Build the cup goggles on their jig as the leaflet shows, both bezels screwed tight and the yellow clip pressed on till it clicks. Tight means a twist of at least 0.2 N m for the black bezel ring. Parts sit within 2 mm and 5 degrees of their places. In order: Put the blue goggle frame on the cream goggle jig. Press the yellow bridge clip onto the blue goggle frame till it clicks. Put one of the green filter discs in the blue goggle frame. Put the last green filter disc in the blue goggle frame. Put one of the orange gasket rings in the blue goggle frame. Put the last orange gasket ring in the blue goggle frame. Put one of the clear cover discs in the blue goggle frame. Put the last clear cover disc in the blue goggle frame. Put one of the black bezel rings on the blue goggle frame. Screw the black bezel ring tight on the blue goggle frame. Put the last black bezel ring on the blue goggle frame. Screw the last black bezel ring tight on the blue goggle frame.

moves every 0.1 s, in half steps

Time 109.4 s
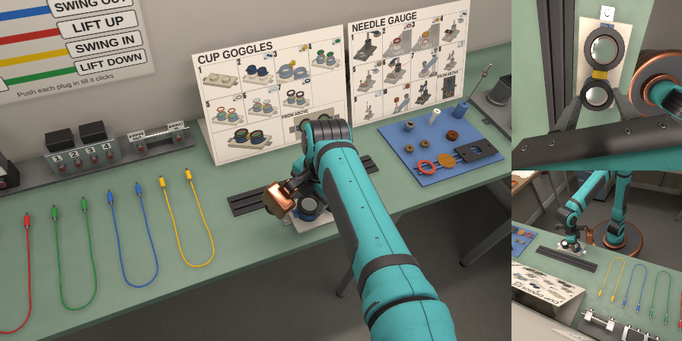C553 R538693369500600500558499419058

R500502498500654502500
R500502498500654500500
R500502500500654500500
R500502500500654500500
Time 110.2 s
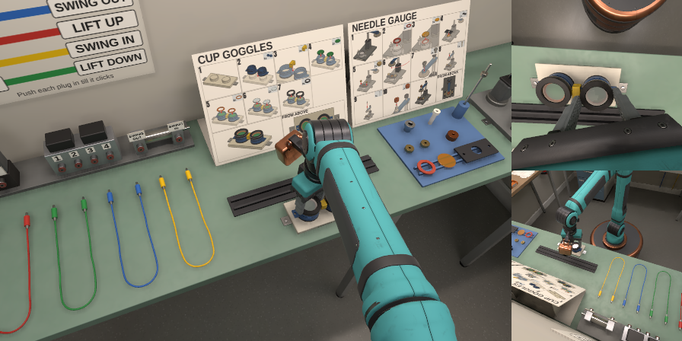C553 R538693369500600500421500439058

R500502498500654500500
R500502498500654500500
R500502500500654500500
R500502500500654500500
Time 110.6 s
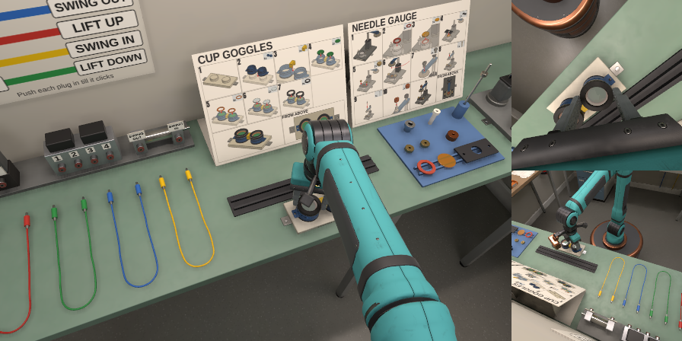C553 R538693368500600500403500526058

R500500500500656500500
R500500500500656500500
R500500500500654500500
R500500500500654500500
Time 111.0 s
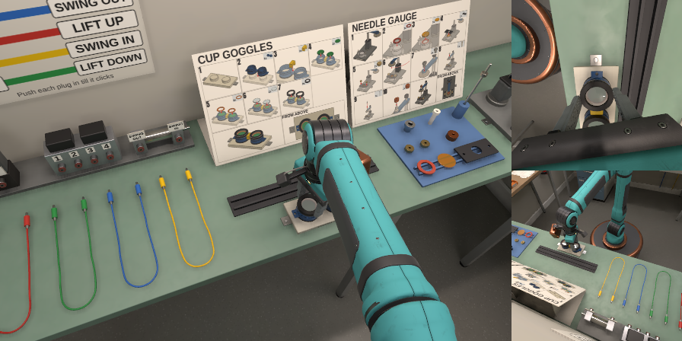C553 R538693369500600500454500589058

R500500500500654500500
R500500500500654500500
R500500500500654500500
R500500500500654500500
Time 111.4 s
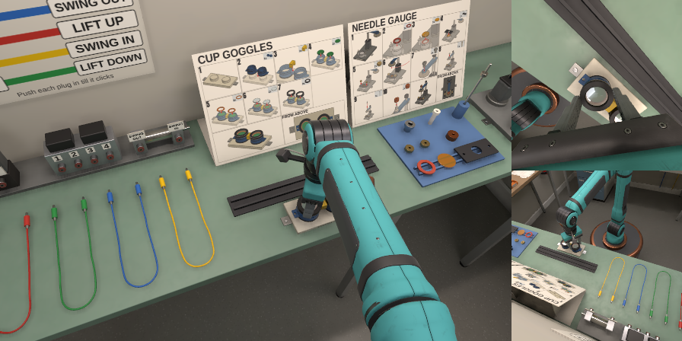C553 R538693369500600500533500594058

R500500500500654500500
R500500500500648500500
R500500500500610500500
hold
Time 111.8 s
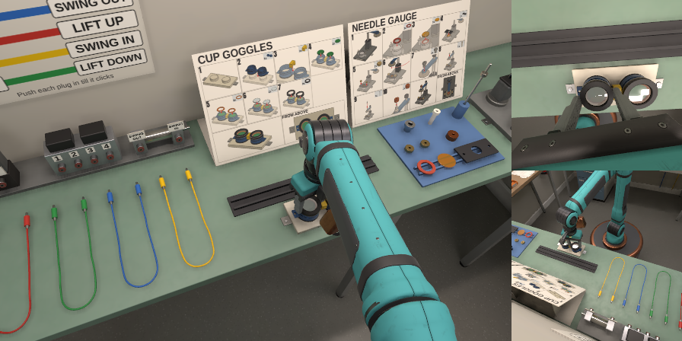C553 R538693369500600500590500544058

hold
hold
hold
hold
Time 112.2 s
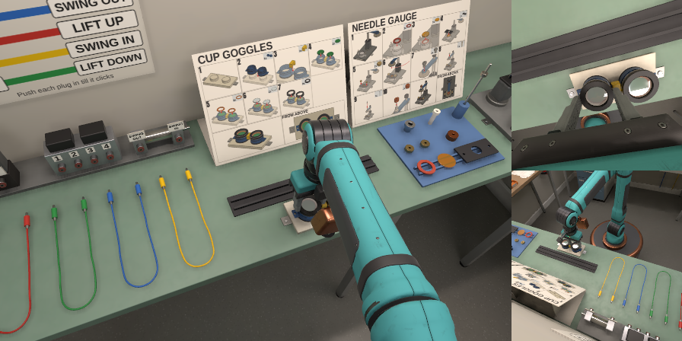C553 R538693369500600500594500534058

R500500500500502500514
R500500500500502500508
hold
hold
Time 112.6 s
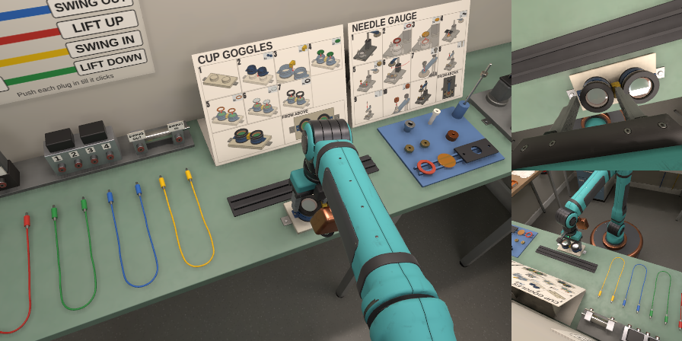C553 R538693369500600499594500533066

R499496496502492500500
R499498496502456500500
R500498498500416500500
R500498498500382500500
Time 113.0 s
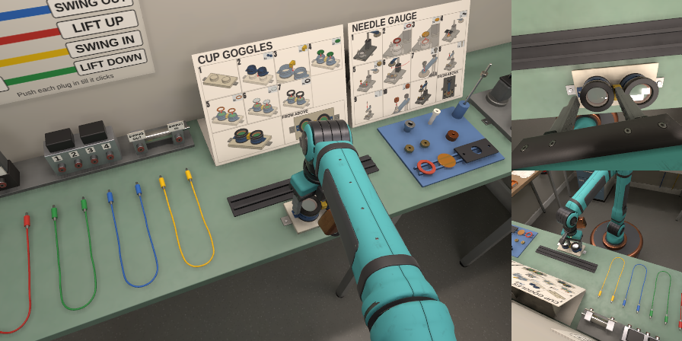C553 R538693369500600500583500555066

R500498498500364500500
R500498498500358502500
R500496498500356500500
R500498498500358500500
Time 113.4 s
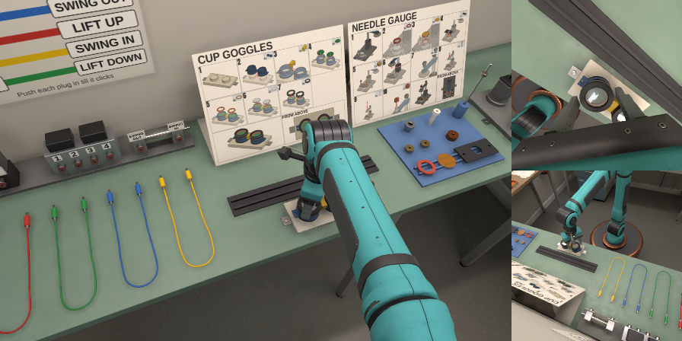C553 R538693369500600499523501597066

R500498498502358500500
R502498498502358500500
R502498498502356502500
R502498498500356500500
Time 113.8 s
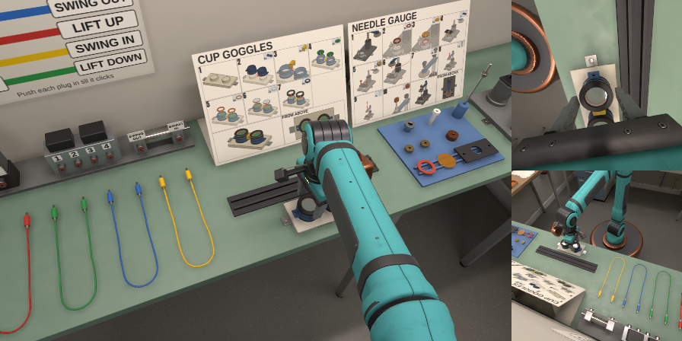C553 R538693369500600500449500586066

R500498498500356500500
R500498498500358500500
R500496498500358502500
R500496498500358502500
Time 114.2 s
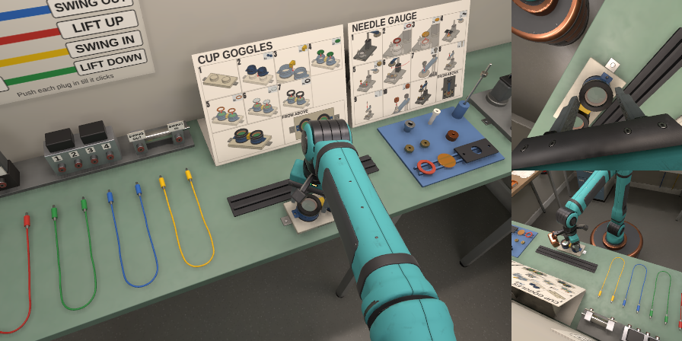C553 R538693369500600499404500527066

R500498498500358502500
R500498498502356502500
R502498498502364502500
R502498498500400500500
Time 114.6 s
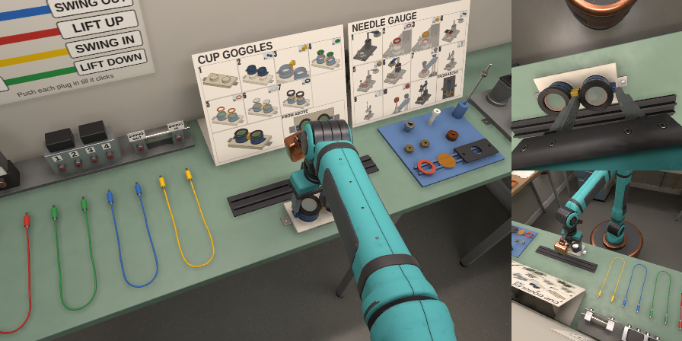C553 R538693369500600500412500453066

R502498498500442500500
R500500498
hold
hold
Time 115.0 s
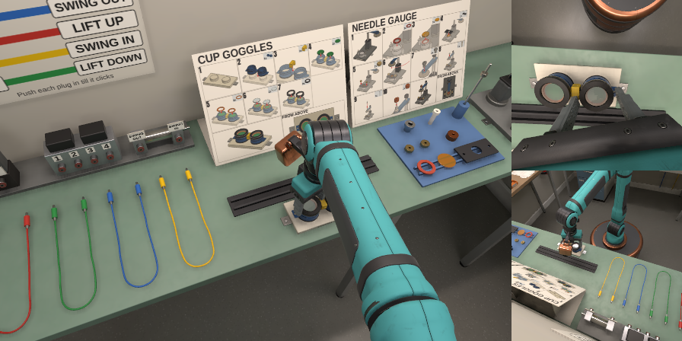C553 R538693369500600500421500439066

R500498498500500500482
hold
hold
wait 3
R500500498500508500500
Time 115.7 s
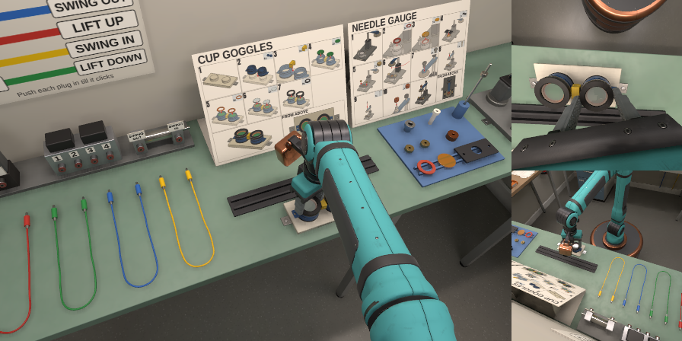C553 R538693369500600500421500439057

R500500498500542500500
R500500498500584500500
R500500498500620500500
R500500498500636500500
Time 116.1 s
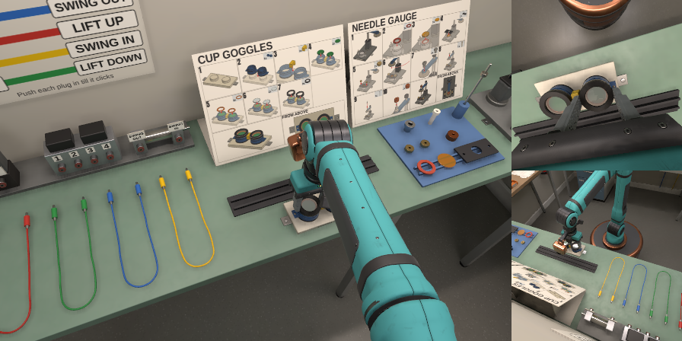C553 R538693369500600500403500477057

R500500498500642500500
R500500498500644500500
R500500498500644498500
R500500498500644498500
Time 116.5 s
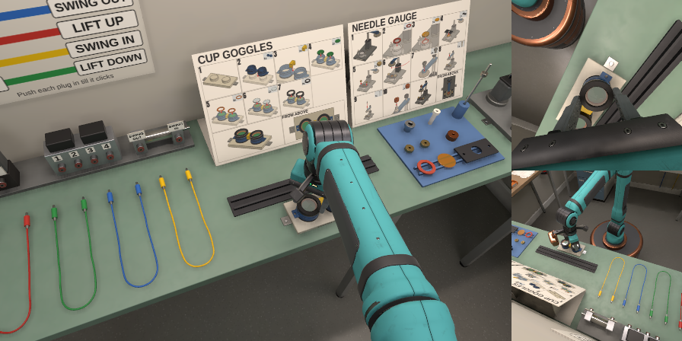C553 R539694369500600500414500551057

R500500498500644500500
R498500498500644500500
R498500498500644500500
R498498498498644500500
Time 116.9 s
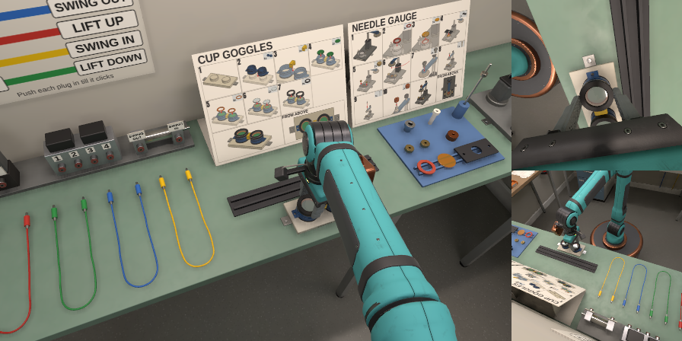C553 R539694369500600500474500596057

R498498498498644500500
R498498498500644500500
R498498498500644500500
R498498498500644500500
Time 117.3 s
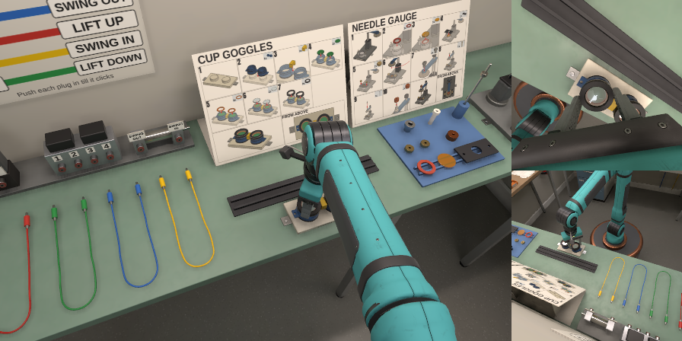C553 R539694368500600500540500592057

R498498500500644500500
R498498500500638500500
R498498500500602502500
R498498500500560502500
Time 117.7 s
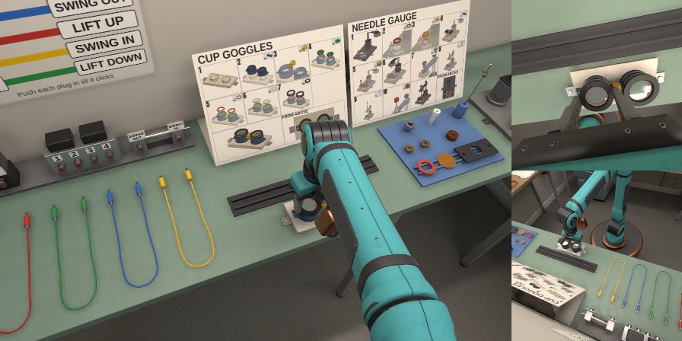C553 R539694368501600500591500542057

hold
hold
hold
hold
R498498500500500502514
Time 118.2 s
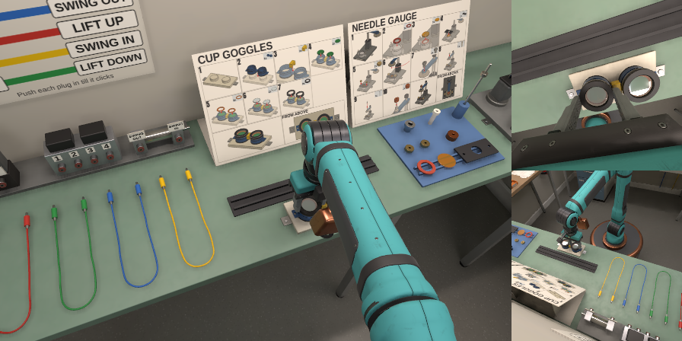C553 R538694368501600499595500532057

R498498500500500502509
hold
hold
R501498496502492500500
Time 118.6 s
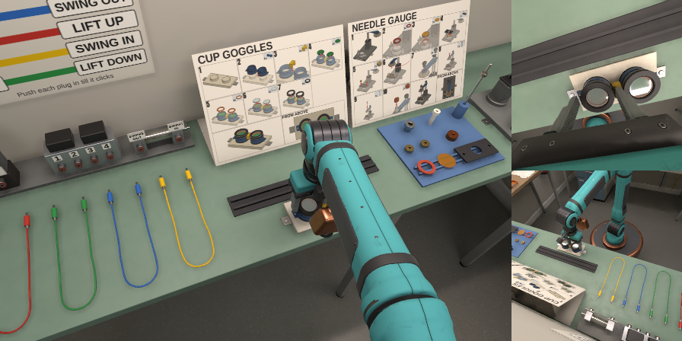C553 R538694369500600499595500532066

R502498498502456500500
R500498498500414500500
R500498498500380500500
R500498498500364500500
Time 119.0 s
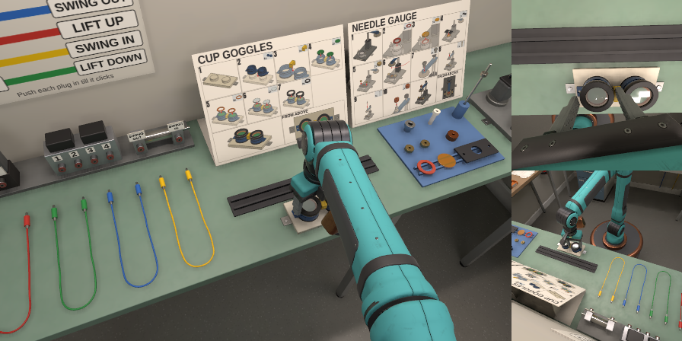C553 R538694369500600500579500562066

R500498498500358500500
R500498498500356500500
R500498498500356500500
R500498498500356502500
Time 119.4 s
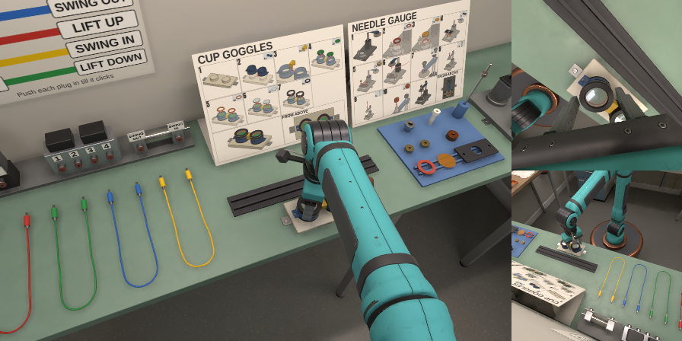C553 R538694369500600499524501597066

R500498498502356502500
R502498498502356502500
R502498498502354500500
R502496498502354500500
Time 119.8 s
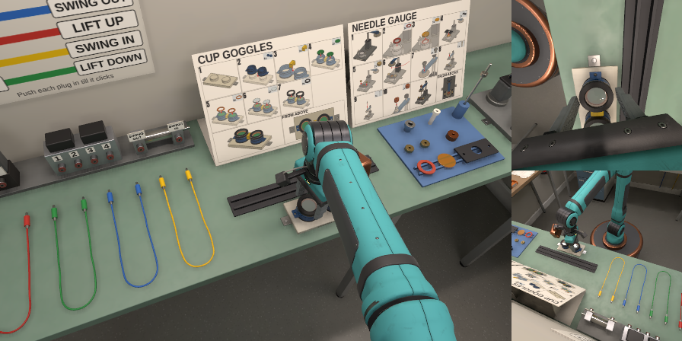C553 R538694369500600500441500581066

R500496498500356500500
R500498498500356500500
R500498498500356500500
R500498498500356502500
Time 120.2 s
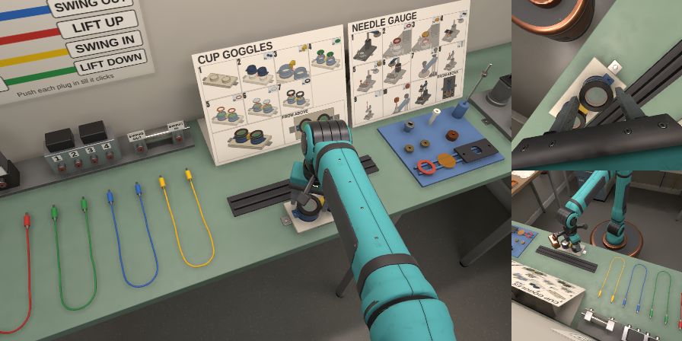C553 R538694369500600500401500516066

R500498498500356502500
R500498498500356502500
R502498498500356502500
R502498498500362500500
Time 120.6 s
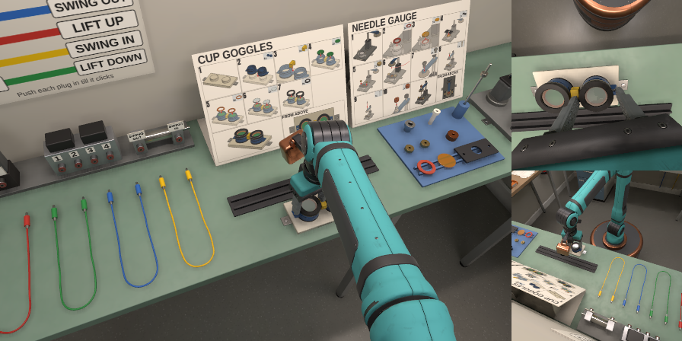C553 R538694369500600500413500450066

R502498498500398500500
hold
hold
hold
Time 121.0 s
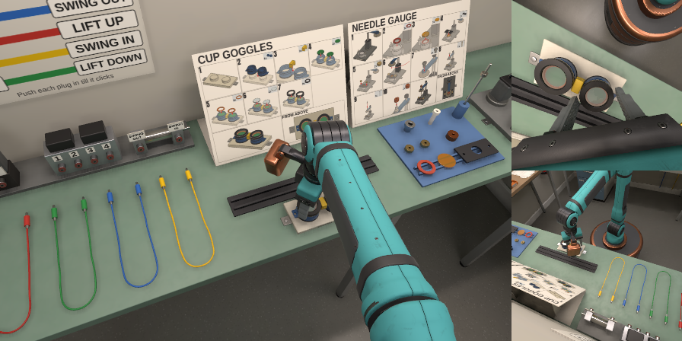C553 R538694369500600500451500413066

R500496498
R500496498500500500482
hold
hold
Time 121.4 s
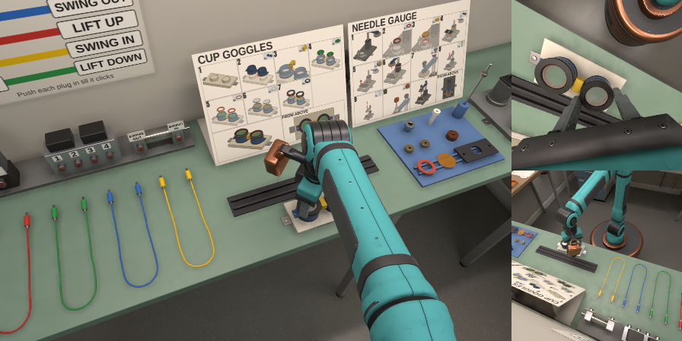C553 R538694369500600500452500412058

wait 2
R500500498
R500500498500508500500
R500500498500544500500
R500500498500586500500
R500500498500622500500
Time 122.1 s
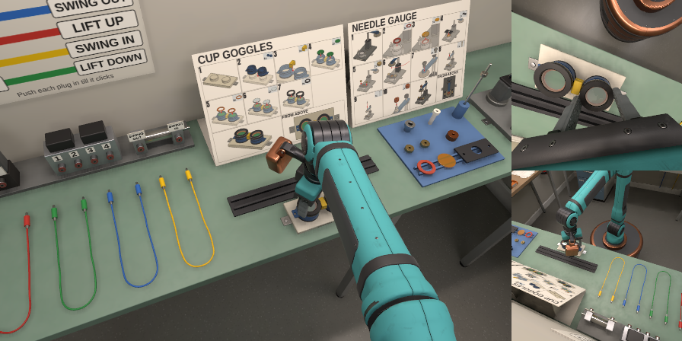C553 R538694369500600499438500422058

R500500498500638500500
R500500498500644500500
R500500498500646500500
R500500498500648500500
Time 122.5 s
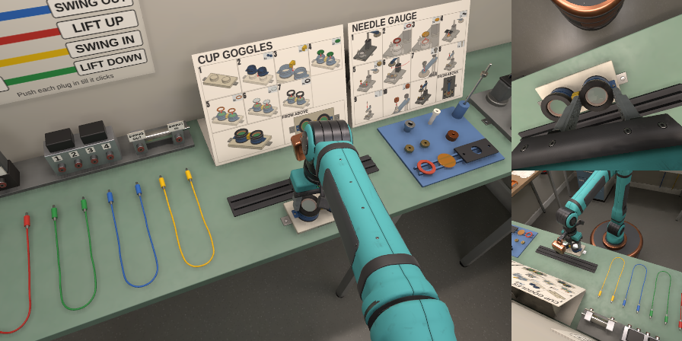C553 R538694369500600500401500485058

R500500498500648500500
R500500498500648498500
R500500498500646498500
R500500498500646498500
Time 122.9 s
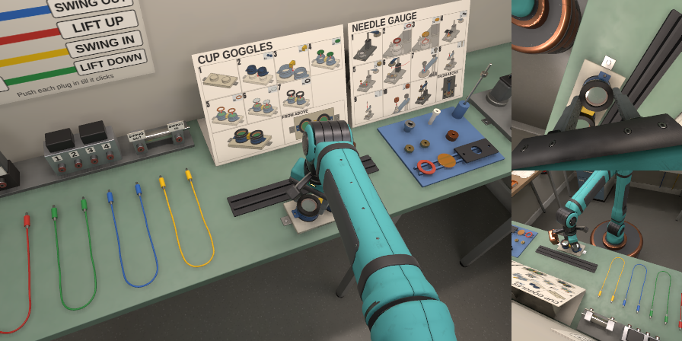C553 R538694369500600500414500552058

R498500498500646500500
R498500498500648500500
R498500498500648500500
R498500498500648500500
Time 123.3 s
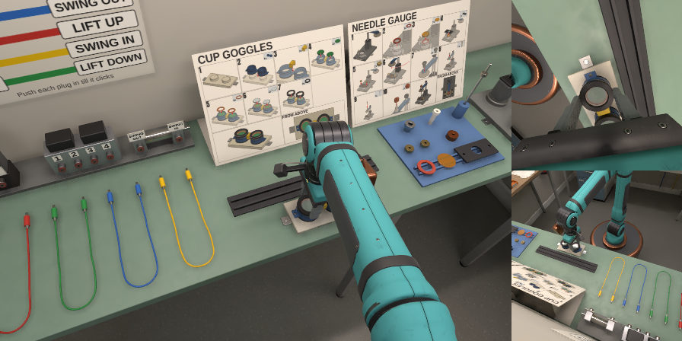C553 R539694369500600500486500599058

R498500498498644500500
R498498498498624500500
R498498498498602500500
R498498498500578500500
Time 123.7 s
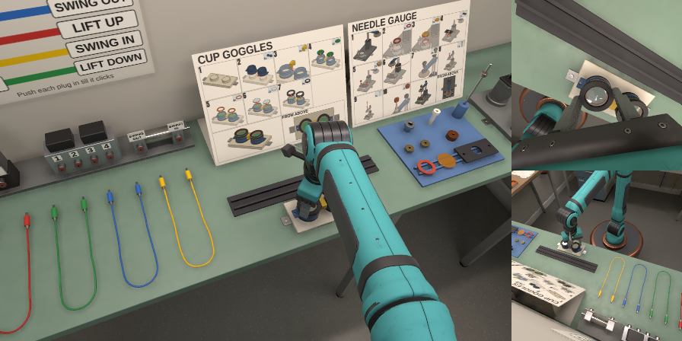C553 R539694368500600500553500585058

R498498498500560500500
R498498498500540502500
hold
R500498498
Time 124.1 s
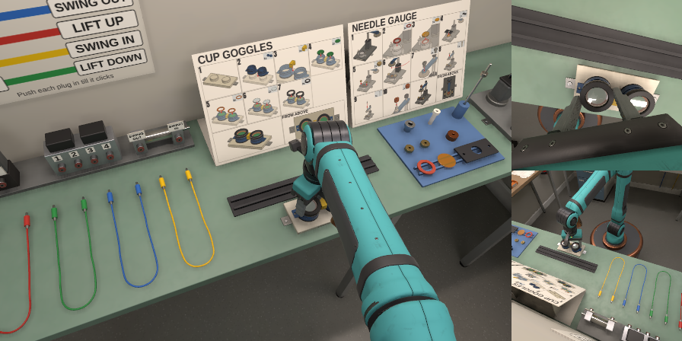C553 R538694369500600500571500571058

hold
hold
R500498498500508500515
R500498498500506500508
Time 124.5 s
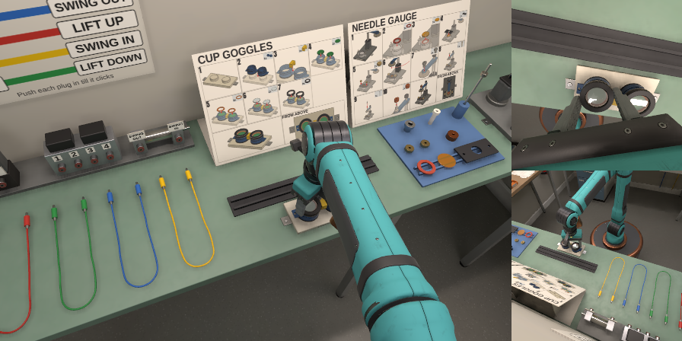C553 R538694369500600500572500569067

hold
hold
hold
hold
R500490498
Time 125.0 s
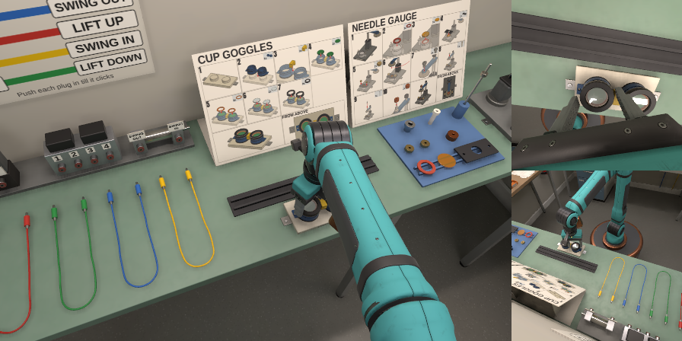C553 R538694369500600500574500568066

R500478498
R500460498
R502442498
R502424498
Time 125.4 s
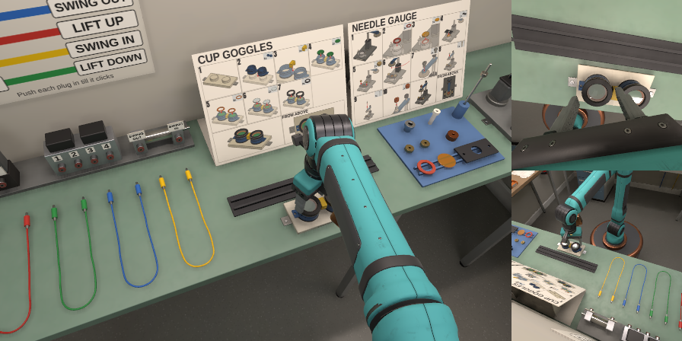C553 R538688369500600500574500568066

R502410498500500500529
R500410498
R500416498
R500434498
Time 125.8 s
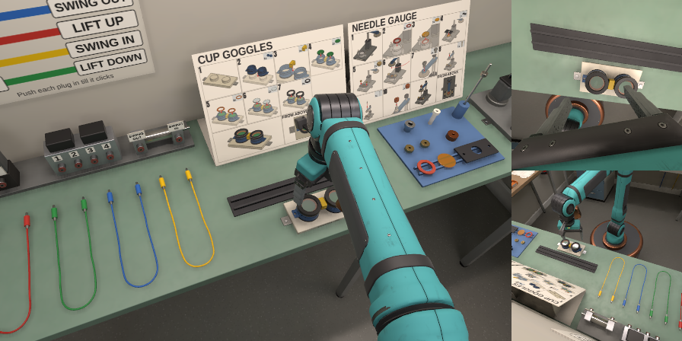C553 R538675369500600500574500568095

R500452498
R500470498
hold
hold
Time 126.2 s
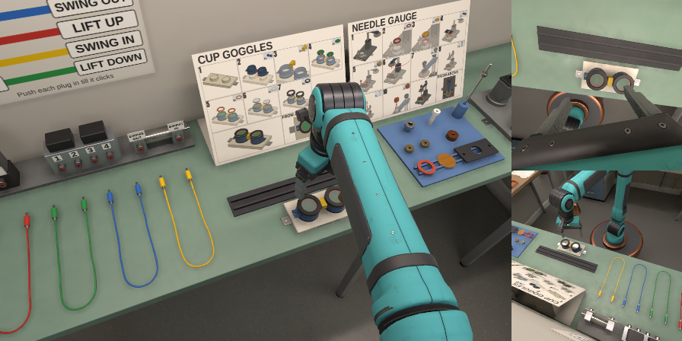C553 R538670369500600500574500568095

hold
hold
hold
hold
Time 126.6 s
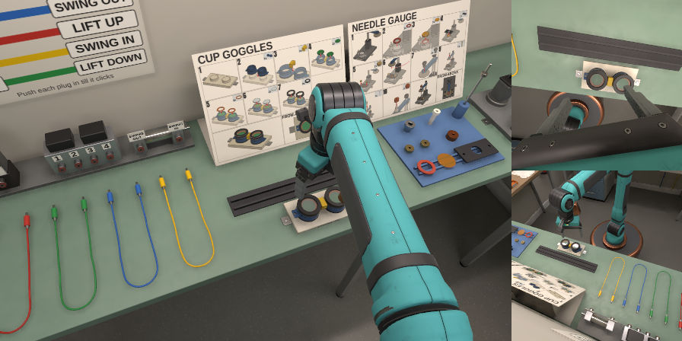C553 R538670369500600500574500568095

hold
hold
hold
hold
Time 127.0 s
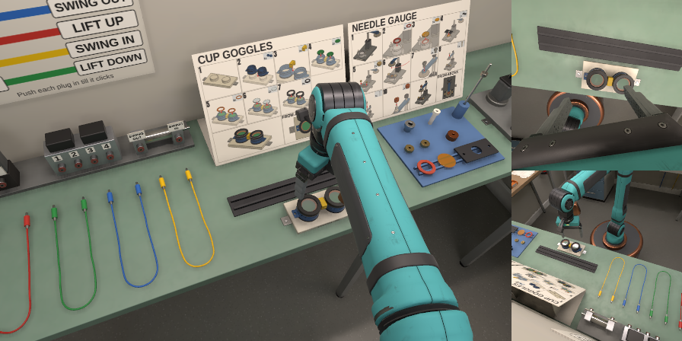C553 R538670369500600500574500568095

done
